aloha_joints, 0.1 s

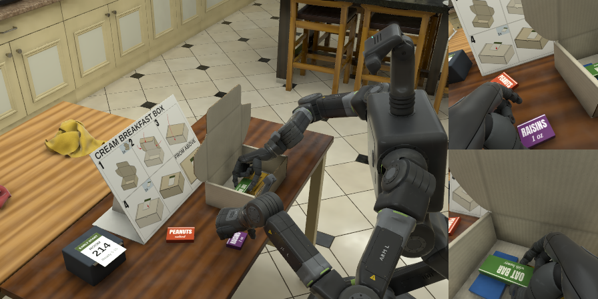R joints 63 44 -70 128 22 -70 111, 483 -50 32, 18 59 -79, 96 -28 2, 19, tips 16 22 124, 15 69 126, 7 44 65, -10 42 58, -21 41 53. L joints 40 53 -25 120 64 -71 37, 480 195 51, -7 -37 -93, -97 23 -1, 61, tips 15 5 125, 15 -99 126, 6 -44 74, -10 -40 66, -21 -39 59. Torso joints 183. Base. Camera 360 1226 969, 12 -84 -53, -99 -14 -1
[0.706, 0.927, -0.443, 2.091, 1.124, -1.241, 0.638, 0.63, 0.015, 0.005, 0.125, 0.015, -0.099, 0.126, 0.006, -0.044, 0.074, -0.010, -0.040, 0.066, -0.021, -0.039, 0.059, 1.097, 0.763, -1.229, 2.235, 0.389, -1.228, 1.930, 0.20, 0.016, 0.022, 0.124, 0.015, 0.069, 0.126, 0.007, 0.044, 0.065, -0.010, 0.042, 0.058, -0.021, 0.041, 0.053, 0.183, 0.000, 0.000, 0.000]

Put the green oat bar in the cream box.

[0.708, 0.925, -0.444, 2.091, 1.122, -1.242, 0.639, 0.64, 0.015, 0.005, 0.125, 0.015, -0.099, 0.125, 0.006, -0.044, 0.074, -0.010, -0.040, 0.066, -0.021, -0.039, 0.059, 1.095, 0.761, -1.230, 2.231, 0.387, -1.227, 1.929, 0.05, 0.016, 0.031, 0.123, 0.016, 0.059, 0.124, 0.007, 0.045, 0.064, -0.010, 0.042, 0.058, -0.021, 0.041, 0.052, 0.183, 0.000, 0.000, 0.000]
